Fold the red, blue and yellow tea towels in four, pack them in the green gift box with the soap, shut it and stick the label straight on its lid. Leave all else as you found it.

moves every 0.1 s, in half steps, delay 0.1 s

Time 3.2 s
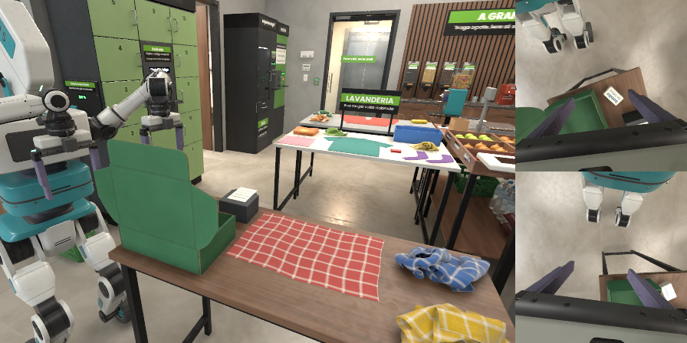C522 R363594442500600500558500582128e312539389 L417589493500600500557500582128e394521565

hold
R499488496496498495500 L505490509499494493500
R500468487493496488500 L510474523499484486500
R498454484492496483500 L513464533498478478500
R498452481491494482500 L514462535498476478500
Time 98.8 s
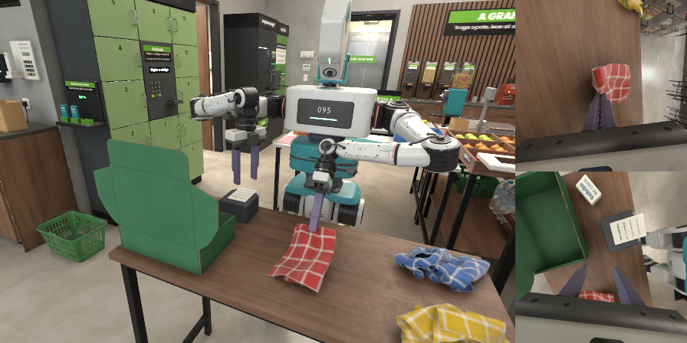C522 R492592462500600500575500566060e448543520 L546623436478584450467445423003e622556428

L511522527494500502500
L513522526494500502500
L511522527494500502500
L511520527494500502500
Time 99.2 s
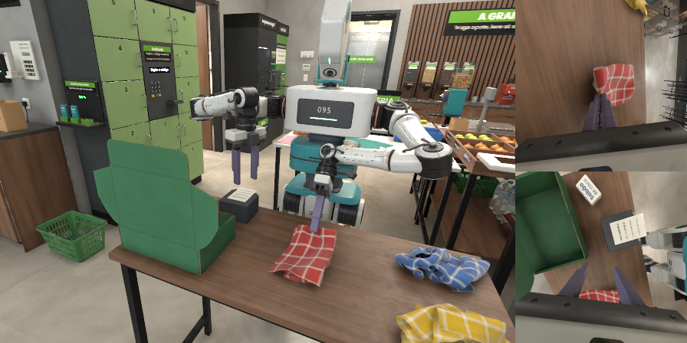C522 R492592462500600500575500566060e448543520 L548628442476581446468441426003e620561429

L511520527494500502500
L511522527494500502500
L513522526494500502500
L511518524495500504500
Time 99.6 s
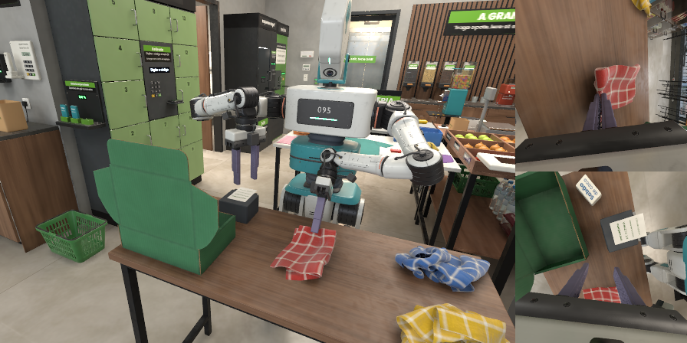C522 R492592462500600500575500566060e448543520 L550632447475578443469437428003e617565430

L507510515497500502500
hold
hold
L499500498
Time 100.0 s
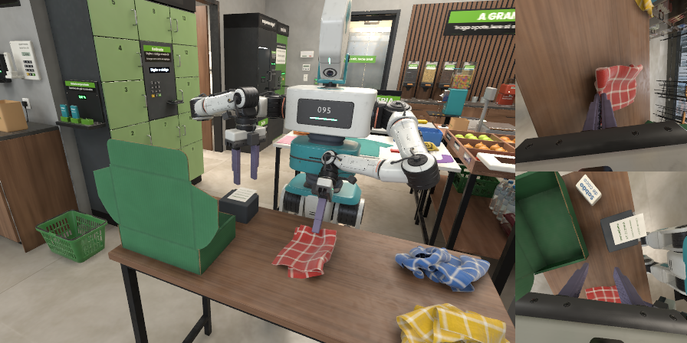C522 R492592462500600500575500566060e448543520 L552634450474577441470436430003e616569432

hold
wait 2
L500498500500500500510
L501498502500500500518
L500498503499500498500
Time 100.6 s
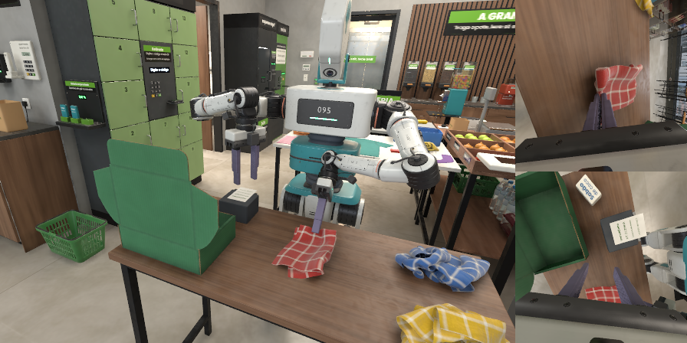C522 R492592462500600500575500566060e448543520 L552633449474577441470436429003e616569432

L500498503499500498520
L501496504
hold
L502500503502500499500
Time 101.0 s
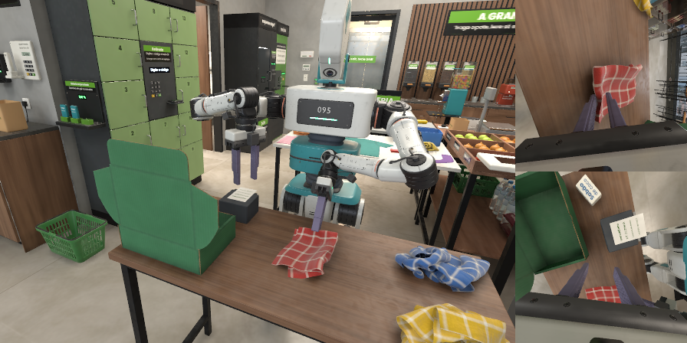C522 R492592462500600500575500566060e448543520 L552633450474577441469436430023e615569432

L504500505506500498500
L507494515515500493500
L511490524523500490504e512482493
L513488530529500488500
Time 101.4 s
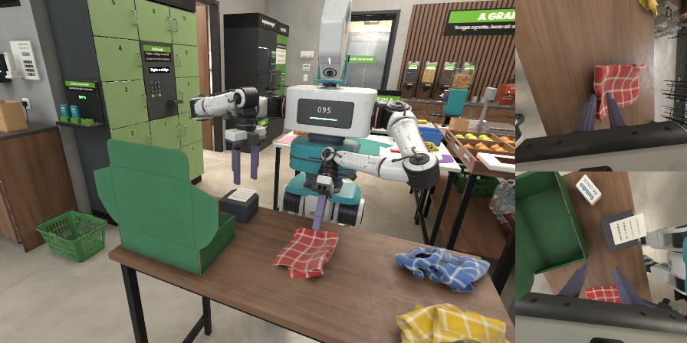C522 R492592462500600500575500566060e448543520 L553632453477582447467443425023e616568431

L513486530530500487500
L513486530529500488500
L515484526529498488511
L520476510525496490500
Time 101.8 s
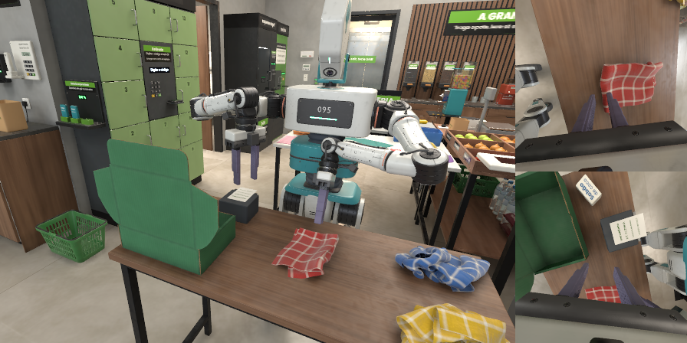C522 R492592462500600500575500566060e448543520 L556629459486593467463464414037e619565430

L529466488521494491511
L532462480519494492500
L533460477521492494511
L533460477519492492500
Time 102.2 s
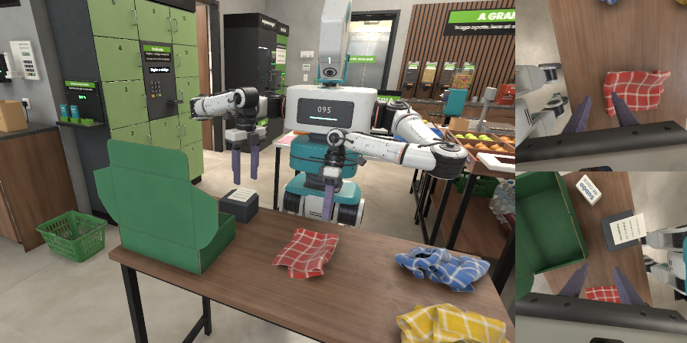C522 R492592462500600500575500566060e447543520 L562621457493598483465481408059e629560428

L532460473518492494510
L535464457512492496500
L538468442508492497510
L541470435503490498500
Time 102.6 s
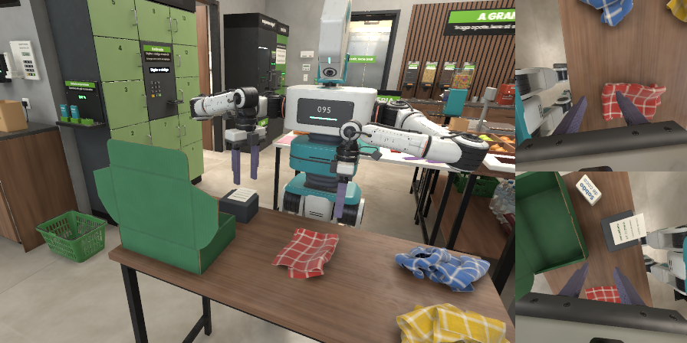C522 R492592462500600500575500566060e447543520 L570613449497600494470494405079e641554429

L539470434502490499510
L539468434503492498500
L539468434503492498510
L539470434503490498500
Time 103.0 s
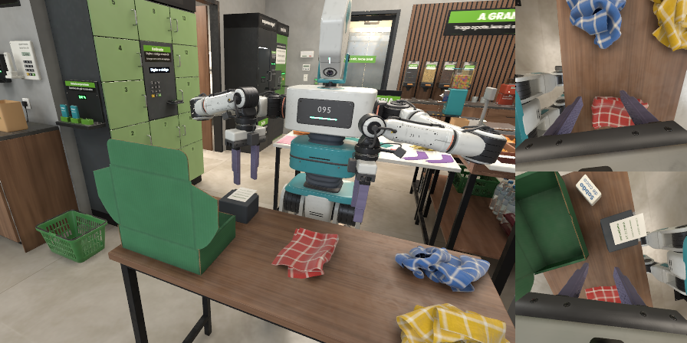C522 R492592462500600500575500566060e447543520 L579606435498600497477497403099e653550431

L539470434502490499510
L539470434502490499500
L538472438502492499500
L523482462502496499500e511484504
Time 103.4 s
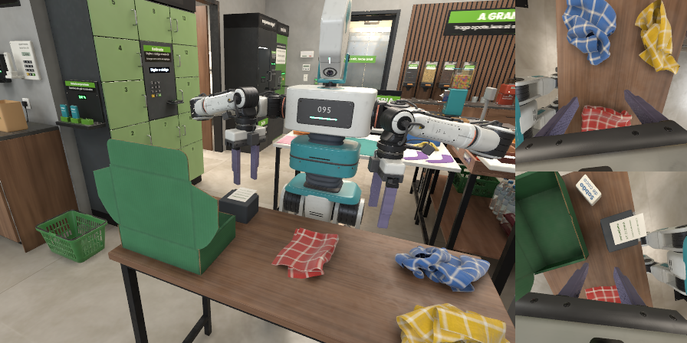C522 R492592462500600500575500566060e447543520 L588598418499600500485500401110e661546434

hold
hold
hold
hold
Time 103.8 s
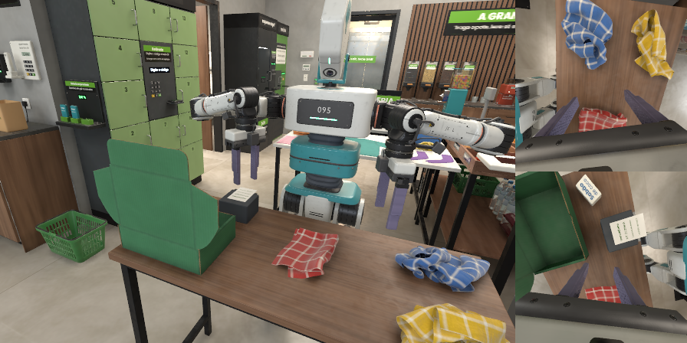C522 R492592462500600500575500566060e448543520 L589597417500600500485500401110e661545435

hold
R532516498500494500497
R565530495500486500494
R576536494500484500500
R573536493500484500491
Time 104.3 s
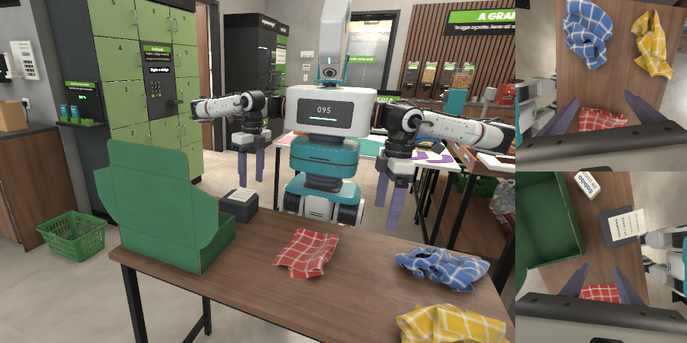C522 R499596462500600500571500570060e450544516 L589597417500600500485500401110e661545435

R573534493499484498500
R573536493499484498497
R573536493500484500500
R573534493500484500497
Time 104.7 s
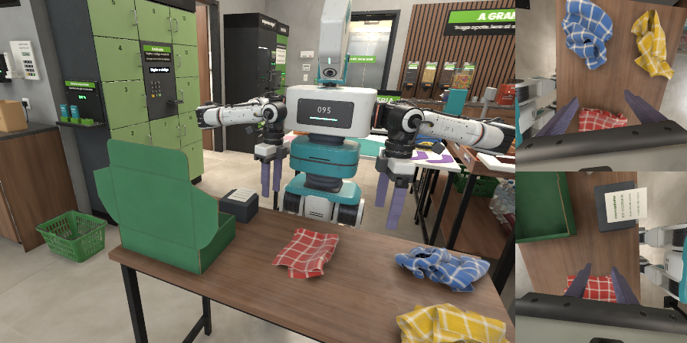C522 R517605460500600500561500579048e459549503 L589597417500600500485500401110e661545435

R575534495499484498500e544514458
R573534493499484498497e543510461
R572536495499484498500
R571536493500486500500
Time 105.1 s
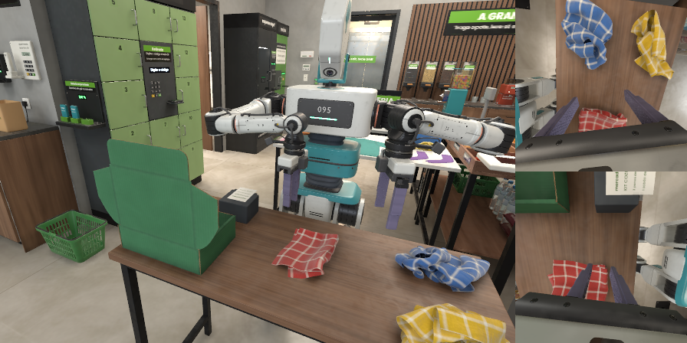C522 R532611459500600500552500585042e467551496 L589597417500600500485500401110e661545435

R560536489500490500500
R546538484
R542540482499498498500
R541542481499496498500
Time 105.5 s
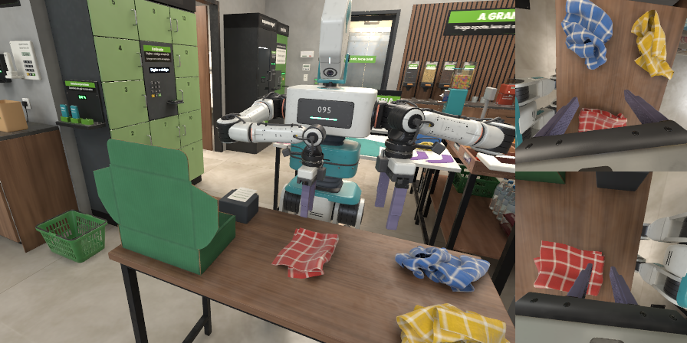C522 R546621456499600500545500589042e480557488 L589597417500600500485500401110e661545435

R541540481
R538540483499498498500
R523534490499498498500
R508530497
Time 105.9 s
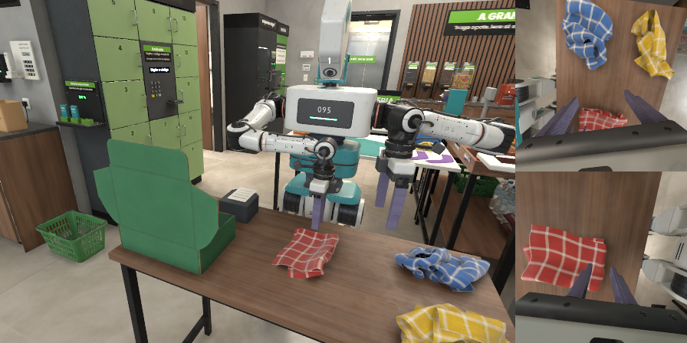C522 R554629452500600500544500590042e486561485 L589597417500600500485500401110e661545435

R500528500
R501526502
R500514500
hold
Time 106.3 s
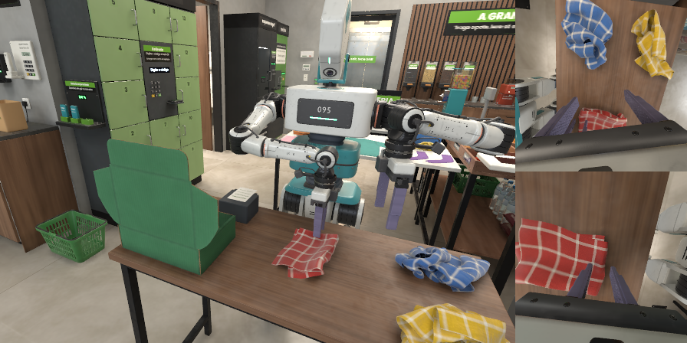C522 R555636452500600500543500590042e488564486 L589597417500600500485500401110e661545435

hold
R498506497
R495512494501500502500
R495510497
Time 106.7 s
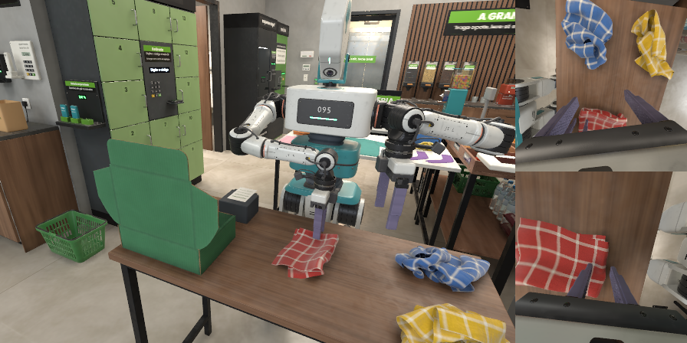C522 R554637451500600500543500590042e488565486 L589597417500600500485500401110e661545435

hold
R500500500
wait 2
R500502500
R500506500
R500508500
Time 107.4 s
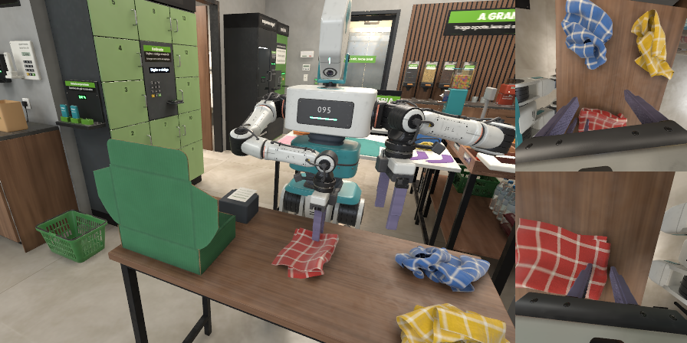C522 R554638451500600500543500590042e488565486 L589597417500600500485500401110e661545435

R500508500
R500508500
R500508500
R500510500
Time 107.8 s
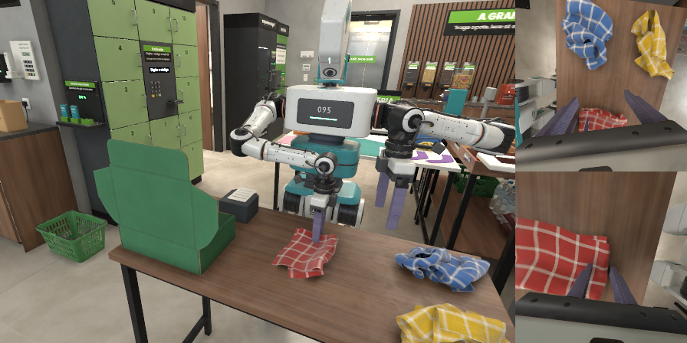C522 R554639451500600500543500590042e488566486 L589597417500600500485500401110e661545435

R500510500500500500494
R500508500
hold
R498506501
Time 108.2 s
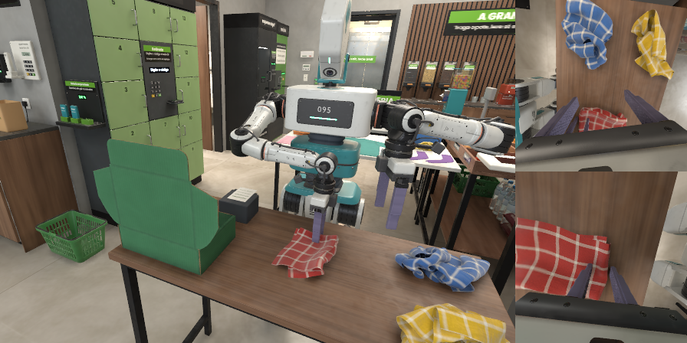C522 R554639451499600499543501590042e488566486 L589597417500600500485500401110e661545435

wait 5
R500508503
hold
hold
hold
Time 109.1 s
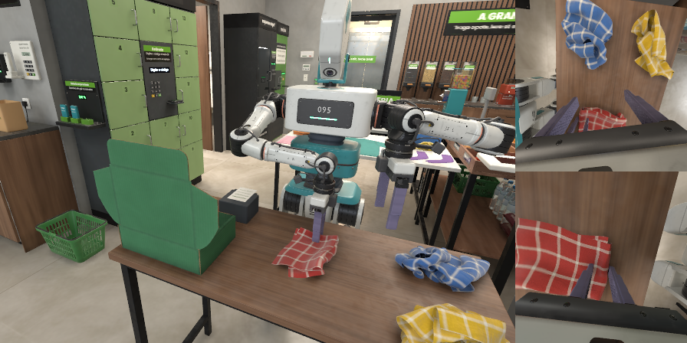C522 R554639451499600499543501590036e488566486 L589597417500600500485500401110e661545435

hold
R500506503
hold
hold
R500508503
hold
hold
hold
hold
R500506503
hold
hold
R500508503
hold
hold
hold
hold
hold
R500506503
hold
hold
R500508503
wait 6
R500506503
hold
hold
R500508503
hold
hold
hold
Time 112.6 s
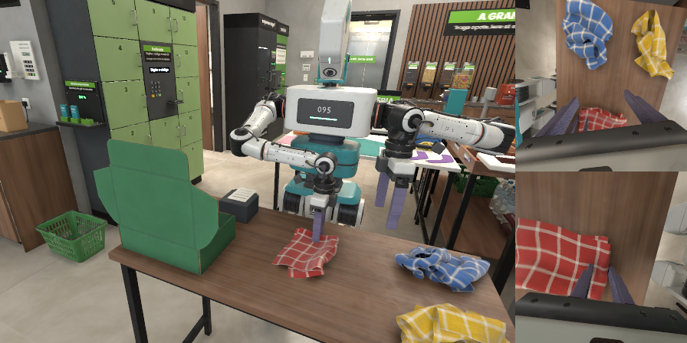C522 R554639451499600499543501590036e488566486 L589597417500600500485500401110e661545435

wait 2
R500506503504500499494
R500506500
R498508497502500499490
R498508497500500500490
R498508497502500499490
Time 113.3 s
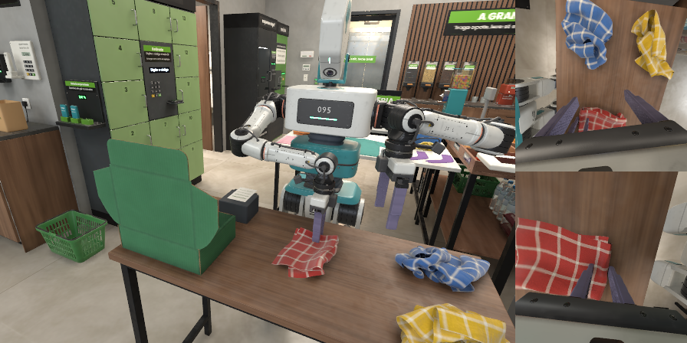C522 R554639450500600499543501590027e488566486 L589597417500600500485500401110e661545435

R498506497
R498508497503500500494
R496508495
R496508495500500500494
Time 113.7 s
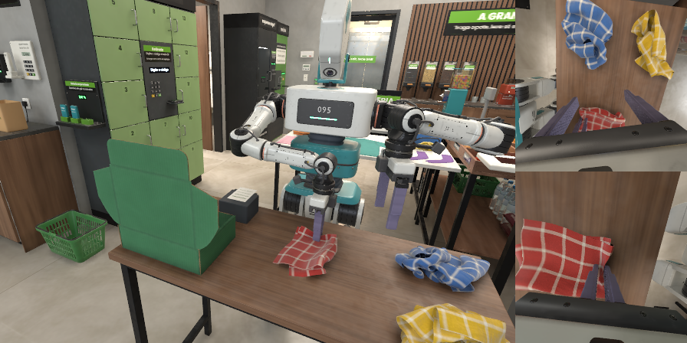C522 R554639450500600500543500590014e488566486 L589597417500600500485500401110e661545435

R495506494
R493508495500500500495
R495510494500500500495
R496510495
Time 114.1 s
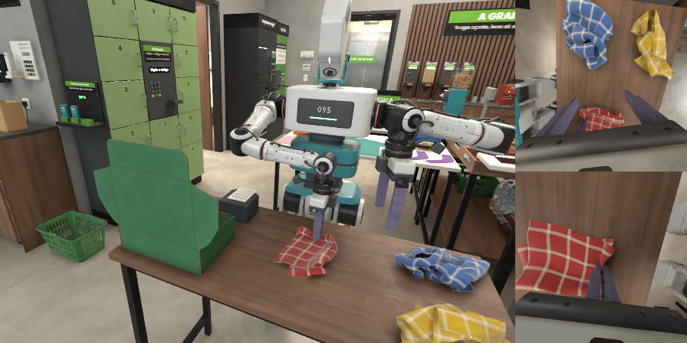C522 R553639449500600500543500590004e488565486 L589597417500600500485500401110e661545435

R495508494
R495508494
R495508497500500500490
hold
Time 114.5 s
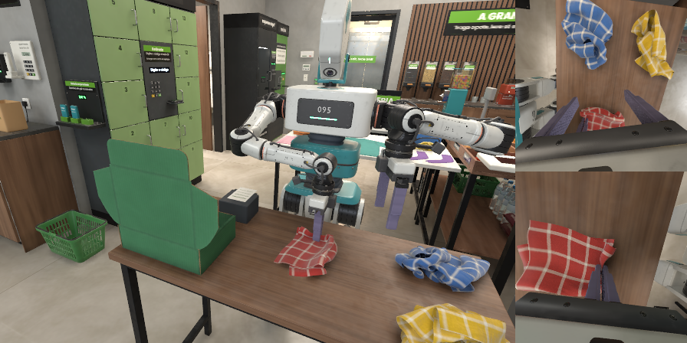C522 R553638448500600500543500590004e488565486 L589597417500600500485500401110e661545435

hold
hold
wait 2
R498490497
R496480495
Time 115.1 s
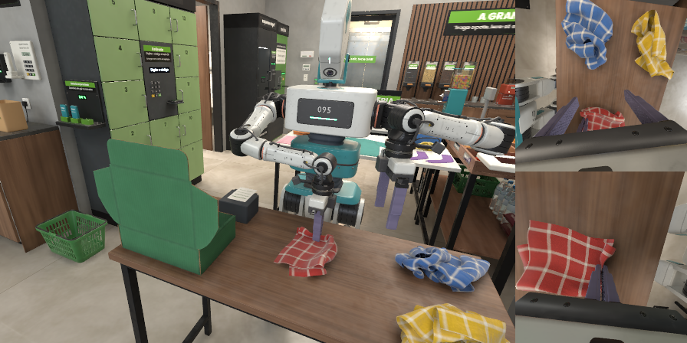C522 R553638448500600500543500590004e488565486 L589597417500600500485500401110e661545435

R496476495
R498472497
R499470496
R496468495501500502500 L500500500
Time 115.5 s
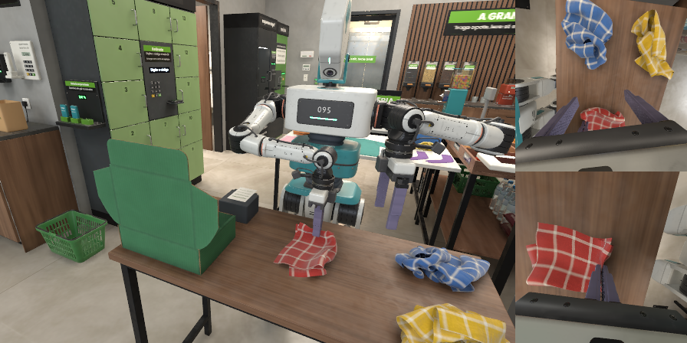C522 R552632447500600500543500590004e487563485 L589597417500600500485500401110e661545435

R492464493501502502500
R486458488
R482456486500502500500
R480456485500502500500
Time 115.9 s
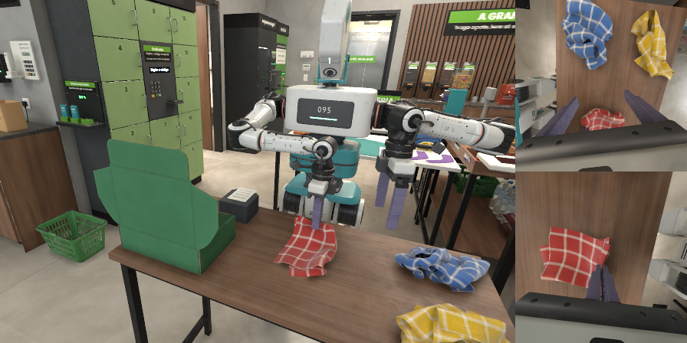C522 R550624445500600500544500590004e487559485 L589597417500600500485500401110e661545435

R480456485500504500500
R483454485
R482454486
R482456486501502502500
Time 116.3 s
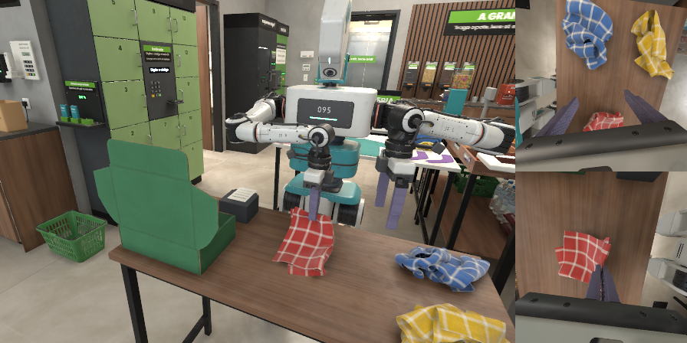C522 R546614441500600500545500589004e485554485 L589597417500600500485500401110e661545435

R480456485
R483456485500502500500
R480456485498504501500e494470502
R480456485498504501500e496470501
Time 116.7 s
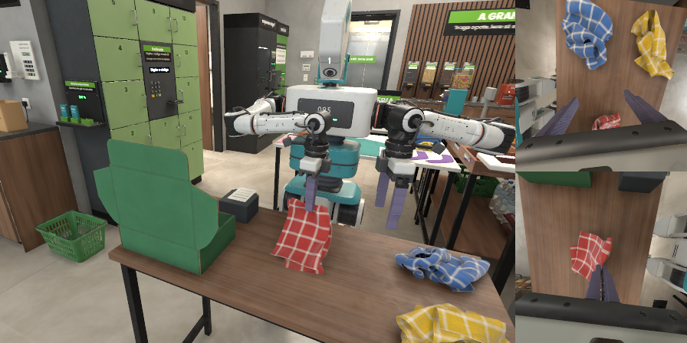C522 R541603438499600500547500588004e484547484 L589597417500600500485500401110e661544435

R478460484500512500500e491474502
R473466485500520500500
R472466487500522500500
R472466487500522500500
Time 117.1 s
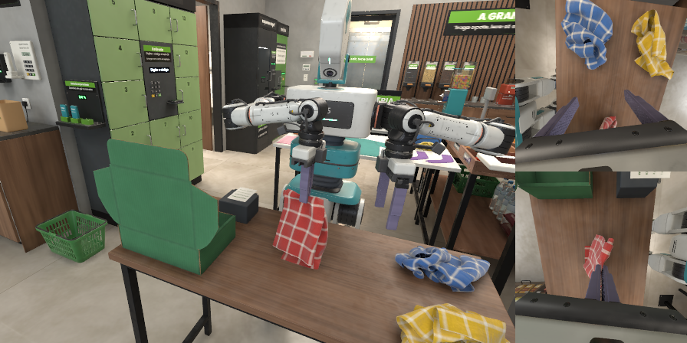C522 R535594434500600500558500582004e482542485 L589597417500600500485500401110e661545435

R472468487500522500500e492470506
R470468485500524500500e492460506
R470466485500524500500e495468504
R472466487498522501500e497474505
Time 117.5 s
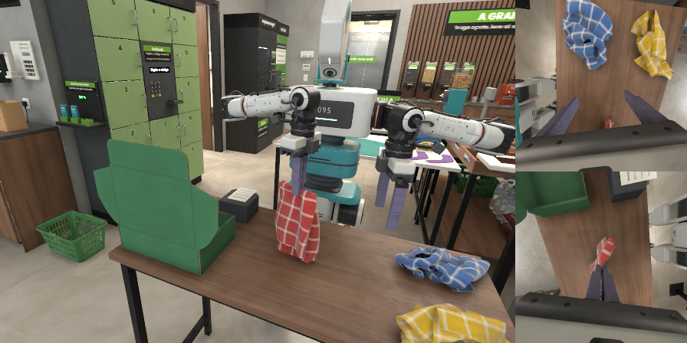C522 R530588432500600500570500572004e481536486 L589597417500600500485500401110e661545435

R473468485498522501500e500482503
R473470485500524500500e500486503
R473480488500526500500
R471494489500528500500
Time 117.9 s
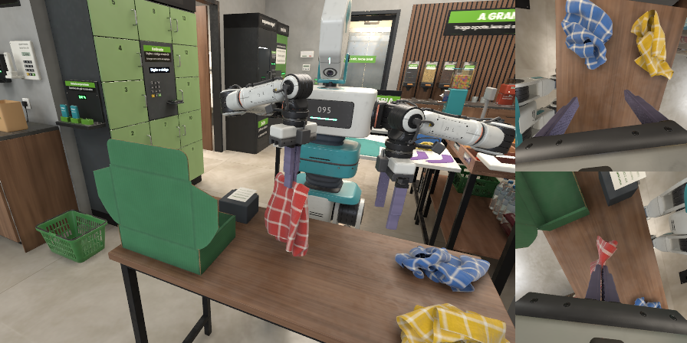C522 R523581428500600500583500556004e480532487 L589597417500600500485500401110e661545435

R473500488500530497500
R474500490500530497500
R474500490500530497500
R474500490500530497500
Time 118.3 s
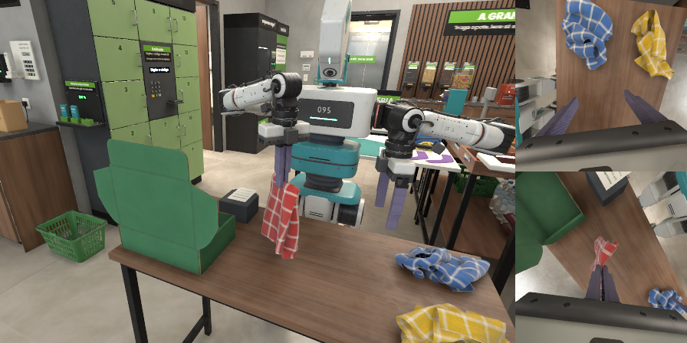C522 R518580426501600500592499538004e479532488 L589597417500600500485500401110e661545435

R474500490499530498500
R474500490499530498500
R474500490500530497500
R474500490500530497500
